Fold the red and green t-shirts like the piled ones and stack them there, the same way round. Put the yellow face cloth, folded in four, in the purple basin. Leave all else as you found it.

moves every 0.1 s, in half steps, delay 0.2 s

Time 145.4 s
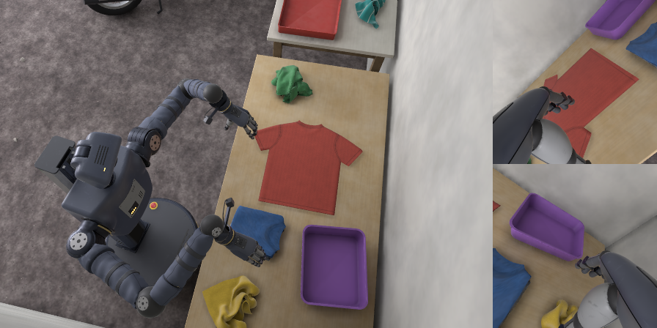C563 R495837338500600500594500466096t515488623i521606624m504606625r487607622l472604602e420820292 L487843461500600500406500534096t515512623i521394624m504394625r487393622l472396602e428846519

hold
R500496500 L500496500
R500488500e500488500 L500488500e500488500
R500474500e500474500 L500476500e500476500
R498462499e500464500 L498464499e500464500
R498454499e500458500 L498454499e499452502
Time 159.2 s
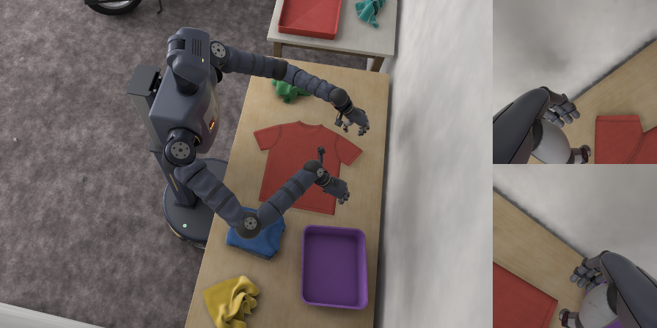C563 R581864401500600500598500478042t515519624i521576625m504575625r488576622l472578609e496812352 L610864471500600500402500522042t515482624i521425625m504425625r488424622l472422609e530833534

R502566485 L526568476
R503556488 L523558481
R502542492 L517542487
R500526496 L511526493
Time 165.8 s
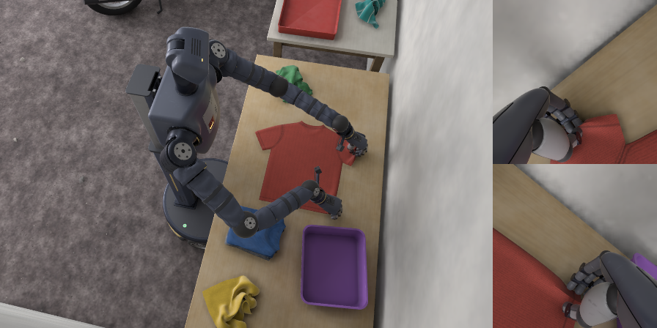C563 R582896397500600501597500477016t514530625i521560626m504562625r488562622l472563609e493827357 L617897464501600500403501523000t515455619i520442623m504443622r488441622l472439609e528839516

R496510500t500506499i500493499m500495500r500494500l500494500 L492514502
R496510500t500507500i500492499m500495500r500494500l500494500 L492514505t503481491i499518494m500504499r500503500l500503500
Rt501507500m500495500r500494500l500494500 L494516506i500518493m500505498
R498508499t500501500m500494500r500494500l500495500 Lt504480490i500519493r500502500l500502500
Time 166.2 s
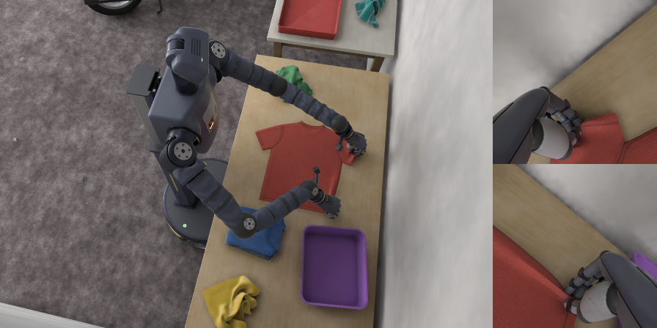C563 R580896397501600501597500477004t514536625i521553626m504556625r488555622l473556610e493827356 L616896464501600499403501523000t514454619i520442624m505445623r488445622l472443609e528840518

Ri500497499m500494500 Li498520492m500505499r500502500l500502500
Rt501510497i499494498m500498499 Lt504481490r500502500l500502500
Rt502525491i498488495m500496496 Lt505480490i498520492r500502500
Rt504537484i497482492m501493495 L498516508i502521492m501504499r500502500l500502500
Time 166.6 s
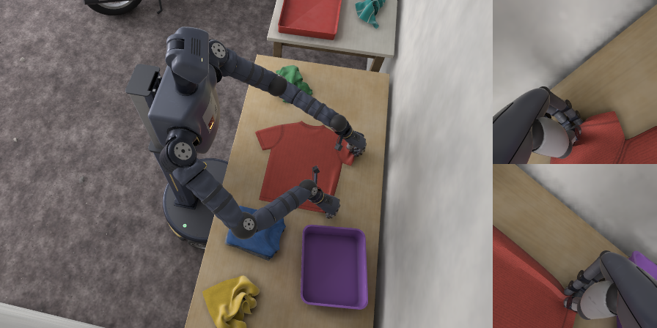C563 R580896397501600500597499477000t515536626i522551626m504550626r488548622l472549610e492827356 L616896464501600499403502523000t514452619i521443625m504448622r488447622l472445609e528840518

R503508499t505539480i497478490m501491495 Lt507479489
Li503522491
Rt505538480m500490494 Lm501506497r500501500l501501500
Li501522491r500501500
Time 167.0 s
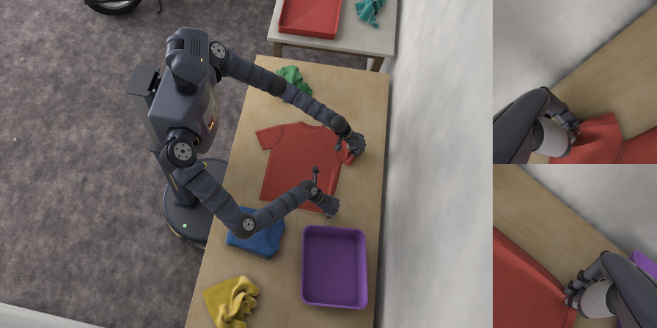C563 R580896397501600501597499477000t515540625i523551626m504551626r488547622l472549610e492827356 L615896463501600499403502523000t511452620i516443626m504448624r488450622l472448609e527840518

Lt505478488
Rm503490495 Lr500501500l500501500
L498516499
Lt504480489m500506497r500501500
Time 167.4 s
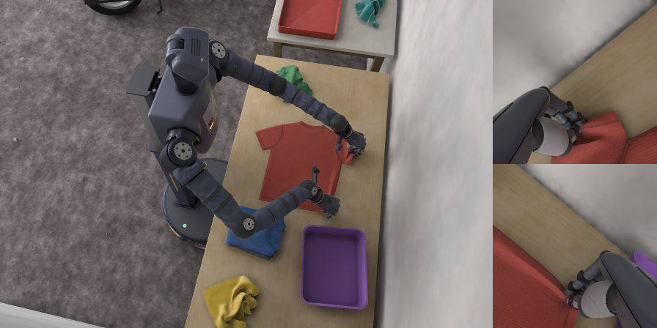C563 R580896397501600500597500477000t513541625i522550626m502551625r488547622l472549610e493827356 L615896464501600499403502523000t515451620i525446625m505449623r488450622l473448609e527840519

R501506498
Ll500501500
L496516502r500501500
hold
Lm500507497
hold
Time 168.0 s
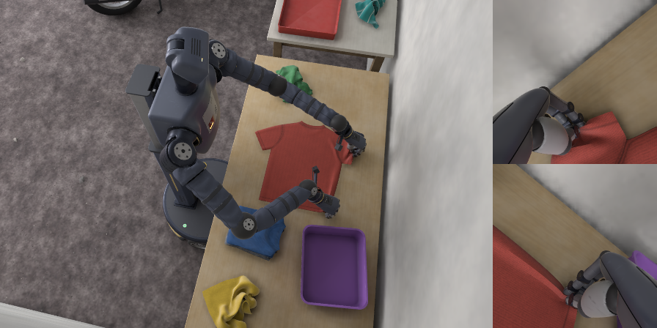C563 R580896397501600500597499477000t514541625i523550626m505552626r488547622l472549610e492827356 L616896464501600499403501523000t514449619i525449625m504448623r488452622l472450610e528840518

hold
Lt505481489
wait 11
L496514502
L496508502
R501502498499500502500 L495502504
R501498498 L495490504
R501492498 L494478503501498503500
R498488499 L490466501i494515493
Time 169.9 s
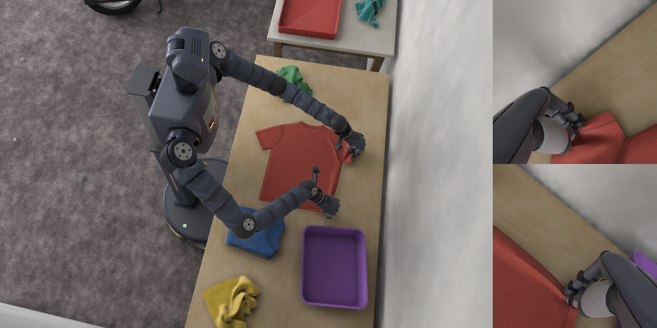C563 R580896397500600500597500477000t514542625i523550626m505552626r488547622l472549610e492827356 L615896464500600500403500523000t514447619i525450624m503448624r488452622l472450610e527840519

R497486501 L486462504501500503500
R495486501 L484464504
R495486501 L482466503i495515493l500501500
R493486500 L478468506
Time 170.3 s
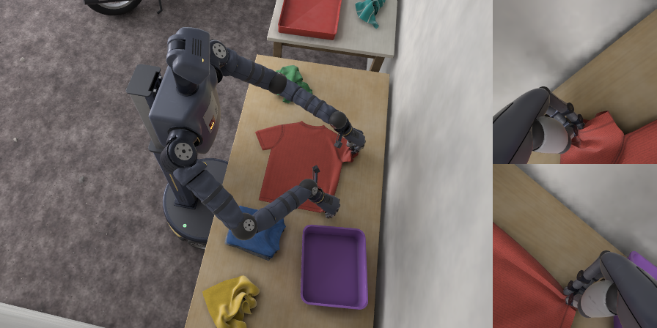C563 R580894397500600500597500477000t514542625i523550626m505552626r488547622l472549610e492826355 L613891465499600500402499522000t514445618i524451624m503448624r488452622l472450610e527840522

R490488501 L475468506
R489488503 L471470506i496513493r500501500
R488490505 L471472506t504487492
R488492505 L471476506
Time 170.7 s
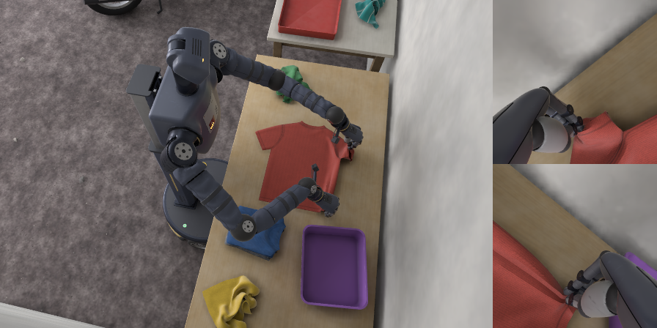C563 R578891397500600500597500477000t514542625i523550626m505552626r488547622l472549610e491825353 L608883466499600500403499522000t514443617i523455623m503448624r488452622l472451610e526840527

R487494502499500502500 L468482507i498512494
R487494502 L465484508m502508496
R487494502 L465484508
R486494504 L465486508
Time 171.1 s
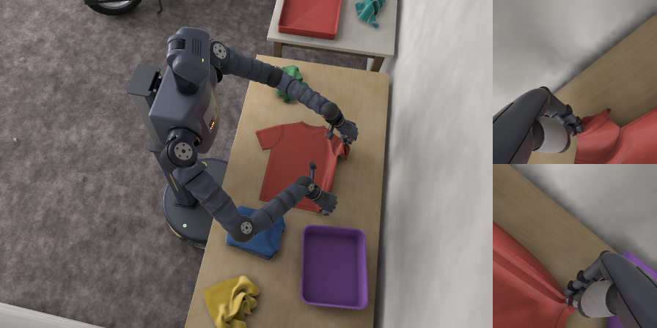C563 R575889398500600500597500477000t514542625i523550626m505552626r488547622l472549610e490824352 L601878467499600500403499522000t513442616i521455623m503448624r488453622l472451610e524842532

R486494504 L464488509e489502526
R489496503 L465490508e490500524
R490498501 L468494507
R490498501 L475498504
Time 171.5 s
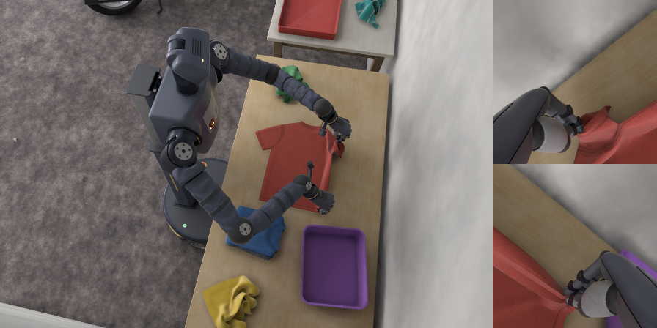C563 R573888398499600500597500477000t514542625i523550626m505552626r488547622l472549610e489824351 L594874469499600500403499522000t514442617i522455623m504448624r488453622l472451610e522843537

R493498500 L484498504
hold
L497500501
hold
